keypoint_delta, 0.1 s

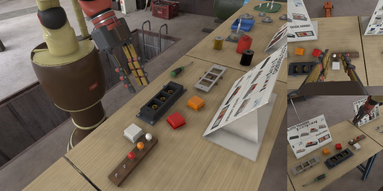R -51 329 446, 34 90 -28, -63 0 -77, 36. Base. Camera 628, -5 65 76, 100 8 0

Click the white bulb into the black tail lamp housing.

R500512500500499499499499500 B500500500
